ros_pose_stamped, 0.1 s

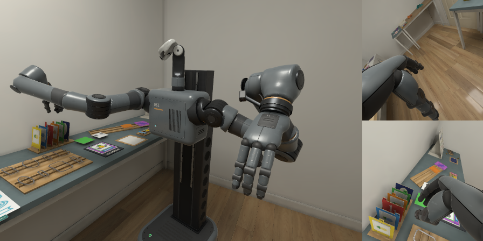R 415 -558 1033, 11 -32 -94, -99 -13 -7, 21, tips 17 28 124, 25 65 125, 6 66 125, -13 40 67. L 386 468 1046, 0 0 -100, -100 0 0, 96, tips 17 13 122, 29 -106 123, 6 -107 125, -18 -107 121. Base. Camera 764 549 1257, -78 -57 -27, -60 80 3
right_pose: {position: {x: 0.4153, y: -0.5582, z: 1.0335}, orientation: {x: 0.735, y: -0.655, z: 0.151, w: 0.085}}
right_gripper: {position: 0.0207}
right_thumb: {thumb_x: 0.0170, thumb_y: 0.0283, thumb_z: 0.1236}
right_index: {index_x: 0.0252, index_y: 0.0653, index_z: 0.1246}
right_middle: {middle_x: 0.0056, middle_y: 0.0657, middle_z: 0.1248}
right_ring: {ring_x: -0.0131, ring_y: 0.0403, ring_z: 0.0669}
left_pose: {position: {x: 0.3863, y: 0.4678, z: 1.0456}, orientation: {x: 0.707, y: -0.707, z: 0.000, w: 0.000}}
left_gripper: {position: 0.0960}
left_thumb: {thumb_x: 0.0169, thumb_y: 0.0127, thumb_z: 0.1219}
left_index: {index_x: 0.0291, index_y: -0.1060, index_z: 0.1235}
left_middle: {middle_x: 0.0056, middle_y: -0.1069, middle_z: 0.1246}
left_ring: {ring_x: -0.0180, ring_y: -0.1070, ring_z: 0.1210}
base: {forward: 0.0000, left: 0.0000, turn_left: 0.000}

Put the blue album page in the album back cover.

right_pose: {position: {x: 0.4134, y: -0.5708, z: 1.0076}, orientation: {x: 0.730, y: -0.666, z: 0.114, w: 0.101}}
right_gripper: {position: 0.0208}
right_thumb: {thumb_x: 0.0172, thumb_y: 0.0283, thumb_z: 0.1238}
right_index: {index_x: 0.0250, index_y: 0.0650, index_z: 0.1248}
right_middle: {middle_x: 0.0056, middle_y: 0.0658, middle_z: 0.1248}
right_ring: {ring_x: -0.0131, ring_y: 0.0410, ring_z: 0.0664}
left_pose: {position: {x: 0.3862, y: 0.4678, z: 1.0456}, orientation: {x: 0.707, y: -0.707, z: 0.000, w: 0.000}}
